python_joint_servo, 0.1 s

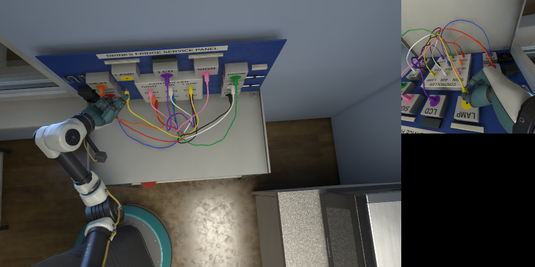R joints 32 12 104 -29 -103 -127, 488 -462 324, 39 -92 -9, 12 14 -98, 0, tips 17 37 124, 15 60 126, 7 45 63, -10 43 56, -22 42 50. Torso joints 440. Base. Camera 142 -557 1270, 16 -7 -98, -41 -91 0
arm.servo_j([0.551, 0.216, 1.819, -0.502, -1.802, -2.217])
arm.gripper.move(0.000)
arm.move_thumb(0.017, 0.037, 0.124)
arm.move_index(0.015, 0.060, 0.126)
arm.move_middle(0.007, 0.045, 0.063)
arm.move_ring(-0.010, 0.043, 0.056)
arm.move_little(-0.022, 0.042, 0.050)
torso.move(0.440)
base.move(0.000, 0.000, 0.000)

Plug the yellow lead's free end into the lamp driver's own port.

arm.servo_j([0.602, 0.233, 1.757, -0.481, -1.785, -2.219])
arm.move_thumb(0.018, 0.048, 0.120)
arm.move_index(0.017, 0.047, 0.122)
arm.move_ring(-0.010, 0.043, 0.055)
arm.move_little(-0.021, 0.042, 0.050)
